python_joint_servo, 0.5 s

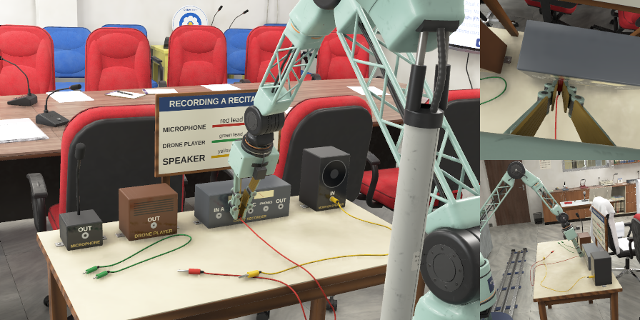R joints -4 38 110 -6 11 10, 874 58 60, 36 1 -93, 1 -100 0, 13. Torso joints 21. Base. Camera -740 888 780, 85 -44 -29, -44 -90 5
arm.servo_j([-0.077, 0.668, 1.916, -0.112, 0.192, 0.169])
arm.gripper.move(0.013)
torso.move(0.021)
base.move(0.000, 0.000, 0.000)

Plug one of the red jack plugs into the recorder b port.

arm.servo_j([-0.076, 0.670, 1.910, -0.107, 0.196, 0.163])
arm.gripper.move(0.028)
